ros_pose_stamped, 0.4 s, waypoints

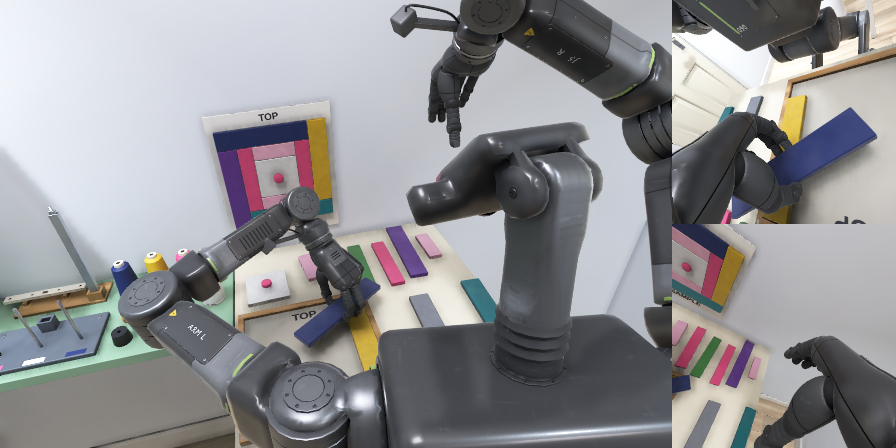R 437 -5 413, 0 0 -100, 100 0 0, 96, tips 15 -12 123, 21 106 124, 4 106 125, -13 107 122, -28 104 102. L 401 191 61, 0 -1 -100, 71 70 -1, 40, tips 15 -20 124, 24 -74 125, 7 -75 125, -10 -43 56, -22 -42 51. Base. Camera -177 178 640, 84 1 -55, -3 -100 -7
right_pose: {position: {x: 0.4372, y: -0.0048, z: 0.4126}, orientation: {x: 0.707, y: 0.707, z: -0.003, w: 0.001}}
right_gripper: {position: 0.0960}
right_thumb: {thumb_x: 0.0149, thumb_y: -0.0120, thumb_z: 0.1231}
right_index: {index_x: 0.0211, index_y: 0.1056, index_z: 0.1242}
right_middle: {middle_x: 0.0039, middle_y: 0.1063, middle_z: 0.1253}
right_ring: {ring_x: -0.0126, ring_y: 0.1067, ring_z: 0.1216}
right_little: {little_x: -0.0282, little_y: 0.1044, little_z: 0.1022}
left_pose: {position: {x: 0.4013, y: 0.1911, z: 0.0606}, orientation: {x: 0.385, y: 0.923, z: -0.004, w: 0.001}}
left_gripper: {position: 0.0399}
left_thumb: {thumb_x: 0.0147, thumb_y: -0.0196, thumb_z: 0.1243}
left_index: {index_x: 0.0240, index_y: -0.0743, index_z: 0.1254}
left_middle: {middle_x: 0.0067, middle_y: -0.0746, middle_z: 0.1253}
left_ring: {ring_x: -0.0104, ring_y: -0.0426, ring_z: 0.0559}
left_little: {little_x: -0.0219, little_y: -0.0418, little_z: 0.0509}
base: {forward: 0.0000, left: 0.0000, turn_left: 0.000}

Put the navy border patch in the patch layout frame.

right_pose: {position: {x: 0.4371, y: -0.0046, z: 0.4126}, orientation: {x: 0.707, y: 0.707, z: -0.003, w: 0.001}}
left_pose: {position: {x: 0.4092, y: 0.2493, z: 0.0592}, orientation: {x: 0.575, y: 0.818, z: -0.003, w: 0.001}}
left_gripper: {position: 0.0254}
left_thumb: {thumb_x: 0.0156, thumb_y: -0.0311, thumb_z: 0.1224}
left_index: {index_x: 0.0227, index_y: -0.0673, index_z: 0.1244}
left_middle: {middle_x: 0.0064, middle_y: -0.0687, middle_z: 0.1239}
left_ring: {ring_x: -0.0107, ring_y: -0.0429, ring_z: 0.0556}
left_little: {little_x: -0.0212, little_y: -0.0413, little_z: 0.0513}
base: {forward: 0.0001, left: 0.0000, turn_left: 0.000}
